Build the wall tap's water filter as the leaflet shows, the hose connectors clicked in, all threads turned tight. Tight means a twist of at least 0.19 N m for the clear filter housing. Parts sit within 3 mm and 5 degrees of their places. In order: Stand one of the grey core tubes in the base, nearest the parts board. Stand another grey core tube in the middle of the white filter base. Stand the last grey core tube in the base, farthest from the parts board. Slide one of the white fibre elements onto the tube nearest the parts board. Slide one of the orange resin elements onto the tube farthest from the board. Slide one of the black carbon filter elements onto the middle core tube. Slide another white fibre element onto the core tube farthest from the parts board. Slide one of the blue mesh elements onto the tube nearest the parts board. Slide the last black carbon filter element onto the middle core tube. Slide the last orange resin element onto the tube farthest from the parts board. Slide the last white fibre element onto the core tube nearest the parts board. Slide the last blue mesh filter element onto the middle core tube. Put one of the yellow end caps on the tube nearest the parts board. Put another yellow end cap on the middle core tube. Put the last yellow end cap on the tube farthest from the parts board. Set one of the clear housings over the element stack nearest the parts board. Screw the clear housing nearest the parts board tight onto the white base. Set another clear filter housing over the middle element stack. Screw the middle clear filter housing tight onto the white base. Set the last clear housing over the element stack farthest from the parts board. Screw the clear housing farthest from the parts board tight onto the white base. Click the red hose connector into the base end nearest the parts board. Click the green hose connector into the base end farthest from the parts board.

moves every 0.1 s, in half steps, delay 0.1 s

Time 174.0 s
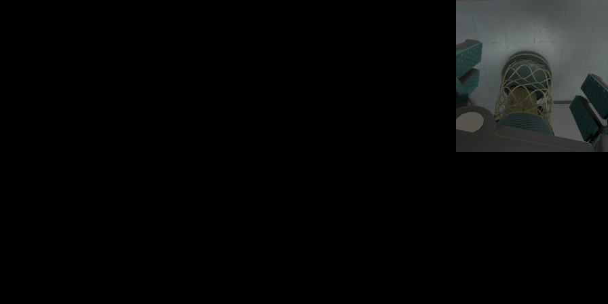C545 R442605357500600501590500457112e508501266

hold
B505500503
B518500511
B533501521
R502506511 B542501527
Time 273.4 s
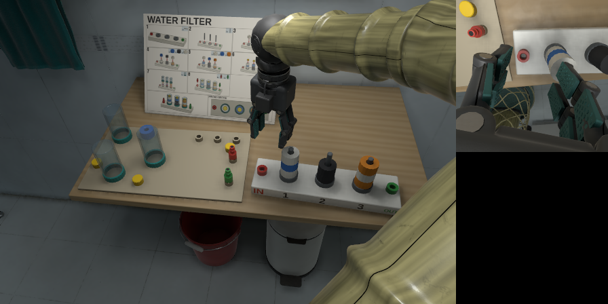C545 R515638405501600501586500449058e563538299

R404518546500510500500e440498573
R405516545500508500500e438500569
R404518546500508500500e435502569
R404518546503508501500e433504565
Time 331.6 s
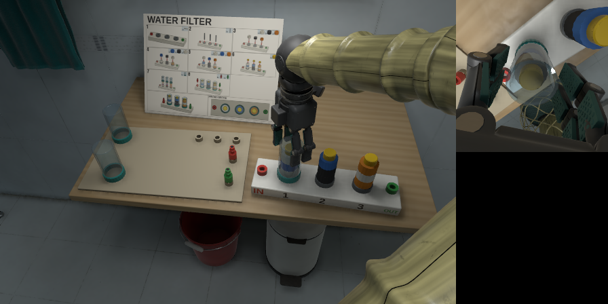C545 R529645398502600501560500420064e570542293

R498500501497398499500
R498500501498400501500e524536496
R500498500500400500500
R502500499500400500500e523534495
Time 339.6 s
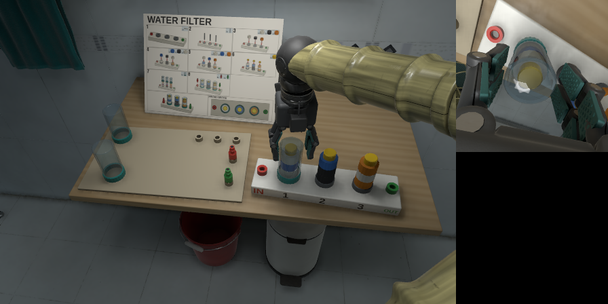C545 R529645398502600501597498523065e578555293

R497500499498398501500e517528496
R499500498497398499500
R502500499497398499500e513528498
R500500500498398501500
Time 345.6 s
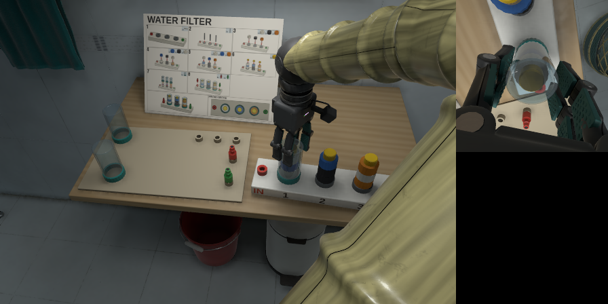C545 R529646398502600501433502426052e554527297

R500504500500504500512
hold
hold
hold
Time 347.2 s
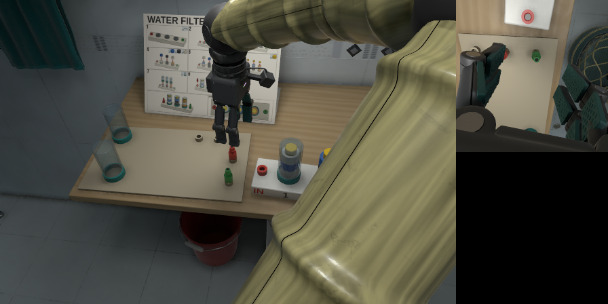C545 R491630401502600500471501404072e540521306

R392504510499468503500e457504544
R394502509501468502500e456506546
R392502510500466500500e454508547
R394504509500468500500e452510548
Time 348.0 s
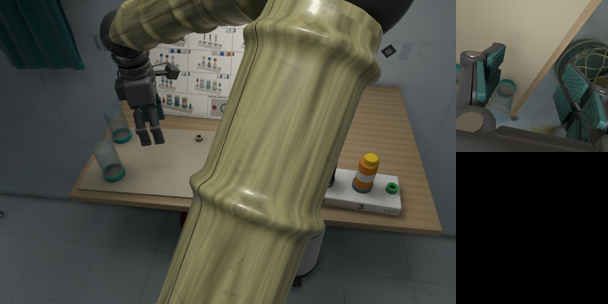C545 R443632405502600500521500402072e517525327

R395508511501468502500e441520545
R400516508499470503500e441524545
R410524508499472503500e446526545
R435532506501478502500e459526536
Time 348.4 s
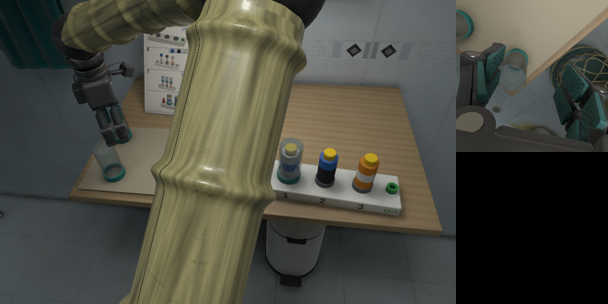C545 R423634406501600500541500409072e507528334

R460538505500484500500e475524528
R484524501500492500500e489516517
R496508501
R500498500501500502500
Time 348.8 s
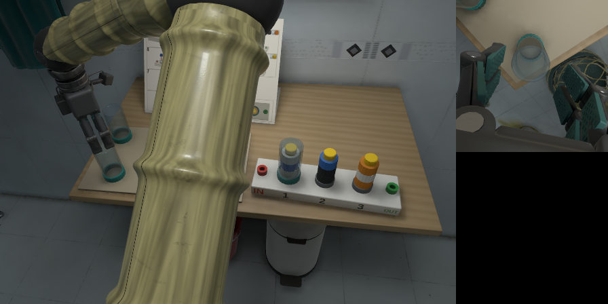C545 R412641407501600500552499415072e500533341

hold
R500504500
R499522498
R499538498
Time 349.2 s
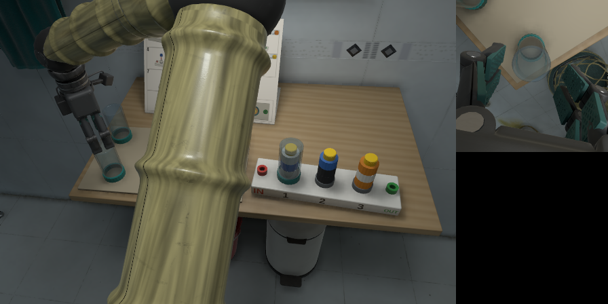C545 R412642407501600500552500415072e500534341

R499544498e497518514
R498542501501500502500e499520513
R500532500e497514509
R499518498e497506507
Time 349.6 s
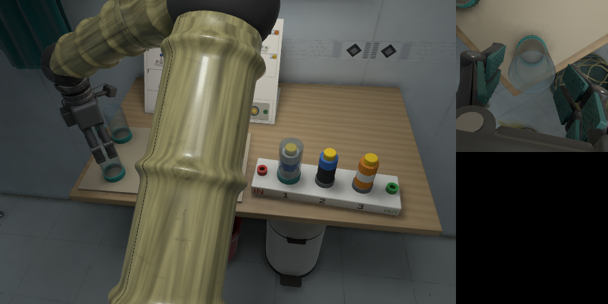C545 R412652407500600500552500415072e499537344

R499508498e498502504
Re498502501
R500500500
R500498500500500500478
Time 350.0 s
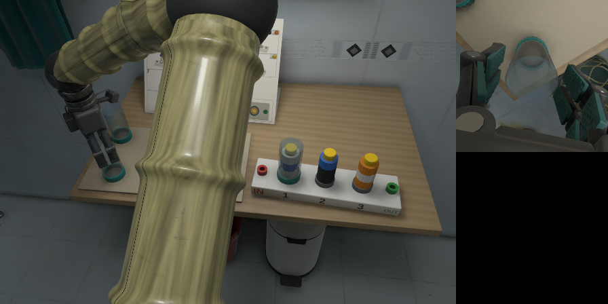C545 R412653407500600501552500415072e499538344

hold
hold
hold
R500496500
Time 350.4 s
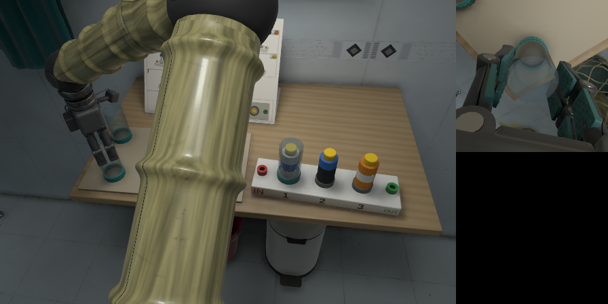C545 R412653407500600501552500415053e499538344

R506476498500496500500
R515454497500492500497e524484482
R542442494500486500500e547482474
R569442493500480500500e568484465
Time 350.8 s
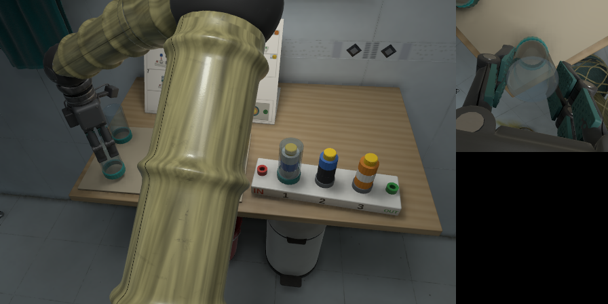C545 R415646407500600501556500417053e504535341

R588450493500476500500e584490460
R598460489500474500500e590498458
R601468489500474500500e591502457
R602472488499472498500e589506457
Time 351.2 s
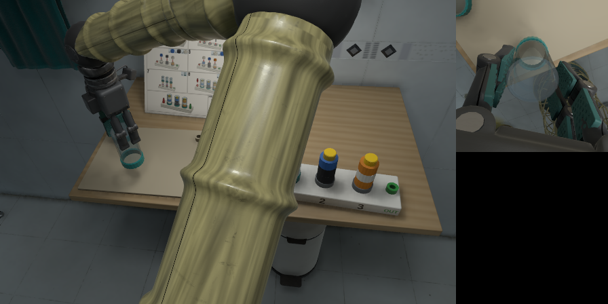C545 R434636405500600501571501429053e524534331

R605474489499472498500e585510454
R603474490499474498500e583512451
R605472489499474498500e579512449
R604474487499472498500e575514446
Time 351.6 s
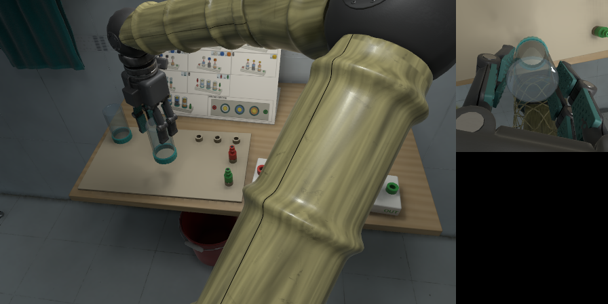C545 R457630403500600501584500445053e543536320

R602474488499472498500e572518446
R603474490499474498500e569520445
R603474490500474500500e564518444
R601474489500474500500e559520445
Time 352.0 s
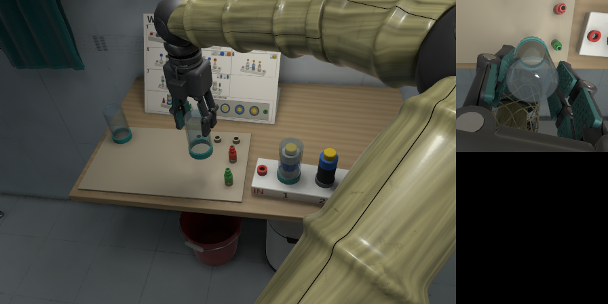C545 R480624400500600501593500464053e559540308

R602472488499472498500e556522447
R602474488499472498500e552522447
R603474490499474498500e547522448
R603474490499474498500e545524449
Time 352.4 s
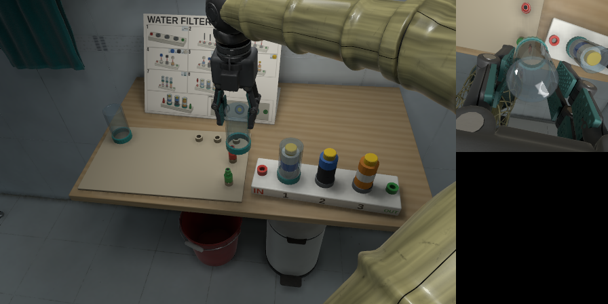C545 R500619398500600501598500482053e568544299

R602474488499474498500e541524449
R602474488499474498500e538524452
R601476489500474500500e533524455
R603478490500472500500e531522456
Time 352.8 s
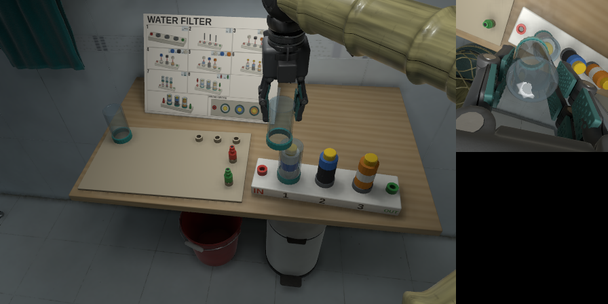C545 R526612396500600501600500505053e580552285

R598494489499474498500e528526463
R587510491501476497500e526528471
R562530496501482497500e521528481
R531540496499488498500
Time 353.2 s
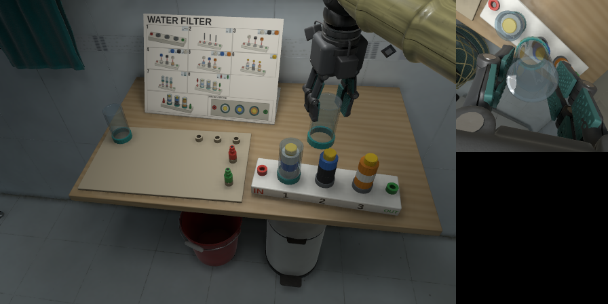C545 R547612394500600501597500525053e586558278

R509528499
R500508500500498500500
hold
hold
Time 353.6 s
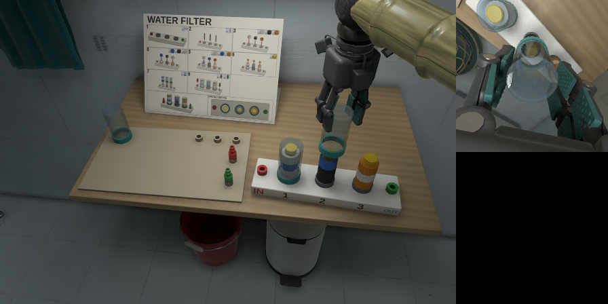C545 R550617394500600500596500529053e587559277

hold
hold
R496498501
R494498502
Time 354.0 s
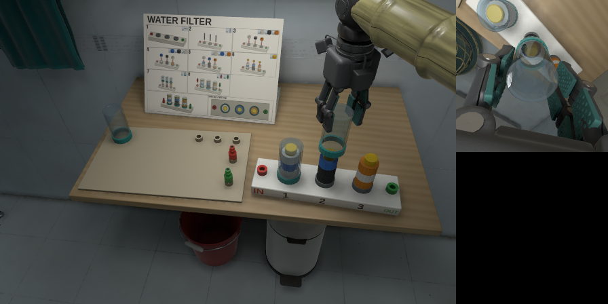C545 R550617394500600501596500529053e587559278

hold
hold
hold
R500514500499500498500
R498532501
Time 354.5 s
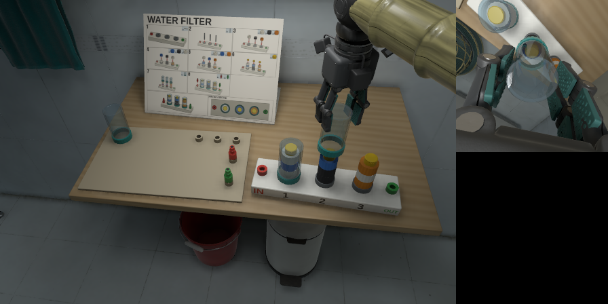C545 R549618394500600501596500529053e586559278

R498552501
R498564501e509526506
R500568500e510530508
R500566500e509526506
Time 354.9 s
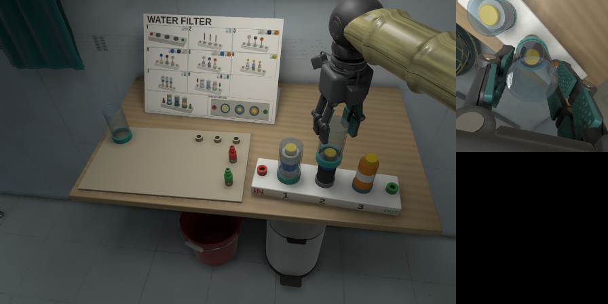C545 R549630394501600500596499529053e588564280

R498550501e504518507
R497534499e503514505
R497522499
R499518498
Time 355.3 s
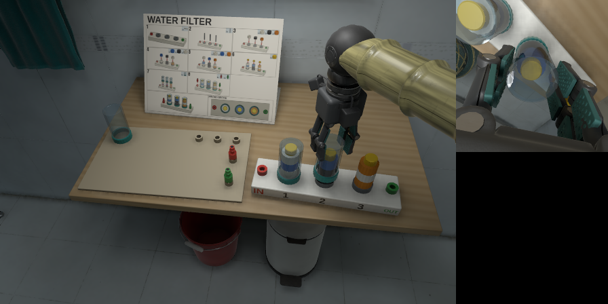C545 R549641394501600500596499529053e589567281

R500514500
R498508501
hold
hold
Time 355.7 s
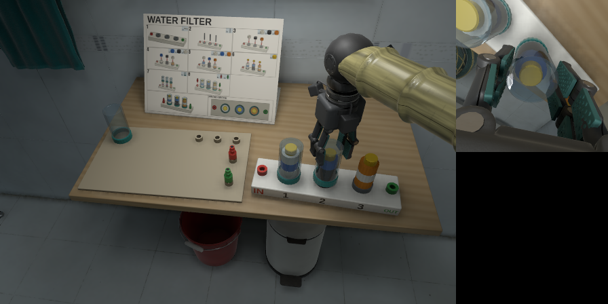C545 R550643394501600500596499529052e589568281

R498500501
R498500501502502499500
R498500501502514499500
R498502501499532498500
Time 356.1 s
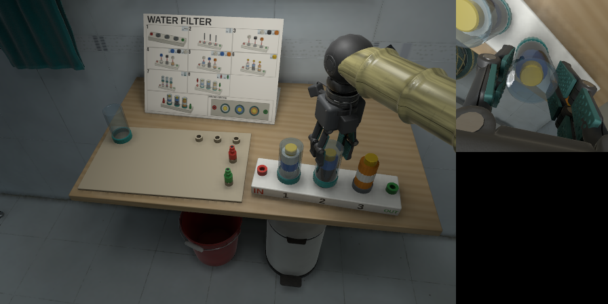C545 R550643394501600500597499524052e589568281

R498502501501562497500e495492503
R498502501502586499500
R499502503502596499500e494484499
R498502501502598499500
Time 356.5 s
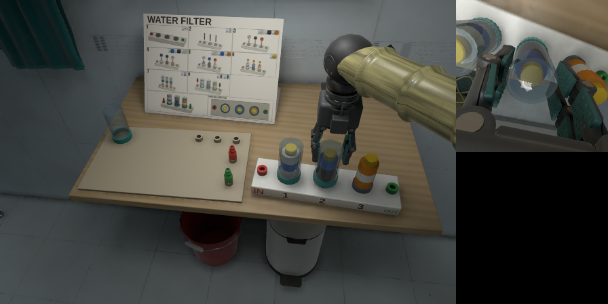C545 R550644394501600500594499467052e588565281

R499502503502598499500e491480501
R498502501502598499500
R498502501502598499500e489478502
R498502501501598497500
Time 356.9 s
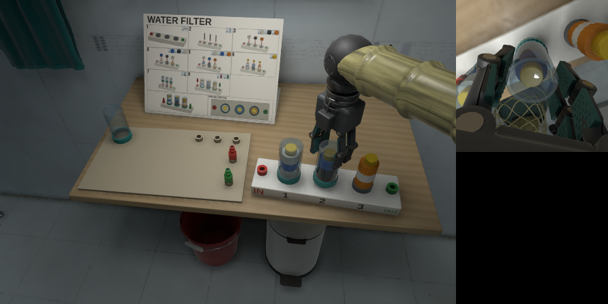C545 R550644394501600500546500411052e585560281

R498502501501596497500e488478503
R498502501502596499500
R498502501502596499500e488476503
R497502499501598497500
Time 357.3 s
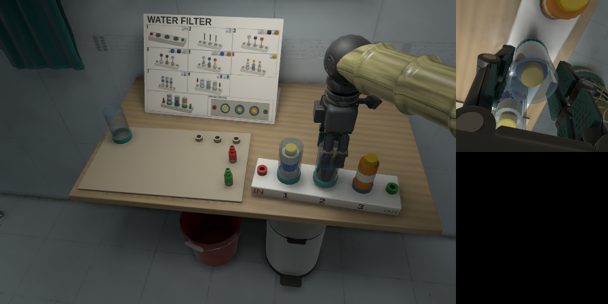C545 R550644394501600500474500403052e583554282

R497502499502598499500e483472504
R497502499502590499500
R497500499502556499500e489484502
hold
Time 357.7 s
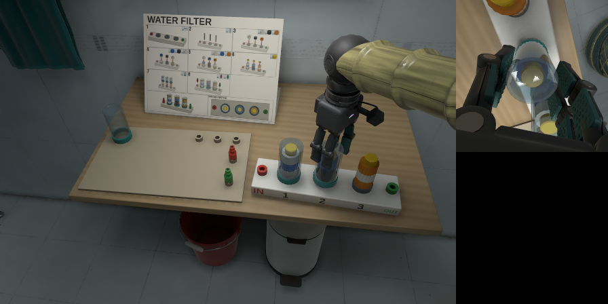C545 R550644394501600500423500436052e579549283

R497500499502502499500
hold
R497502499500500500512
hold
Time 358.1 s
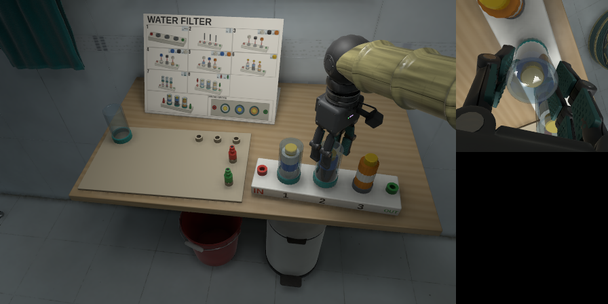C545 R550644394501600500422500437053e579549283

R497500499
hold
R498498501502492499500
R498500501500454500500e509516499
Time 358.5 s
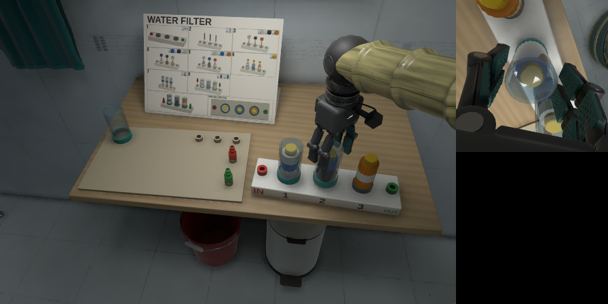C545 R550644394501600500424501436064e579549283

R500500500500414500500e517528496
R503500501500398500500e520532494
R500498500498396501500e519532497
R498498501498396501500
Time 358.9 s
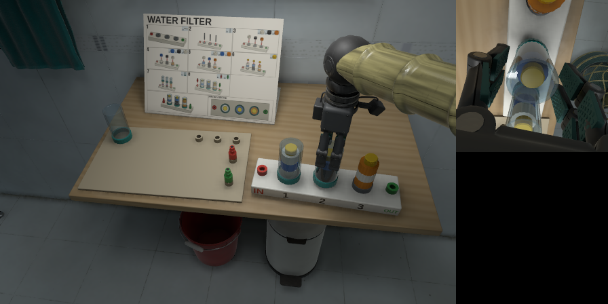C545 R550644394501600500486500401064e583556282

R500500500500398500500e512526497
R499500498500400500500e513528498
R500498500498400501500e512526500
R498500501498398501500
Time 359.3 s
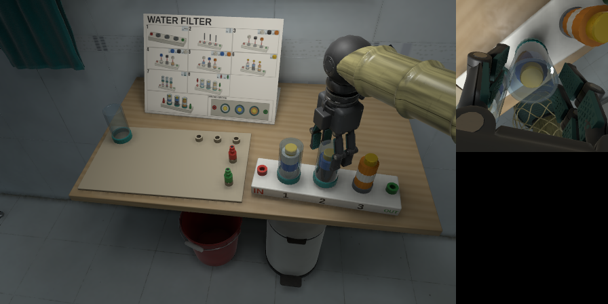C545 R550644394501600500559499419064e586561281

R497500499498400501500e511524498
R497498499500400500500
R500500500500400500500e509520499
R500500500498400501500e509520499
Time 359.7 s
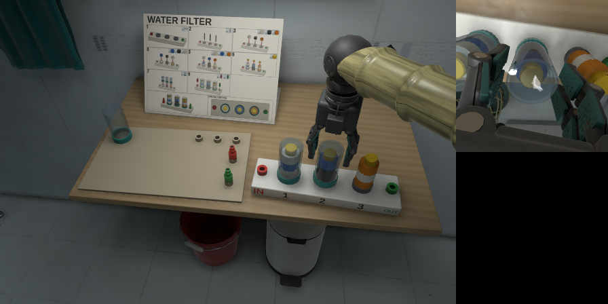C545 R550644394501600500597499474064e588565281

R500500500498400501500e509522499
R500498500500398500500
R497498499500398500500e507518500
R497500499498400501500
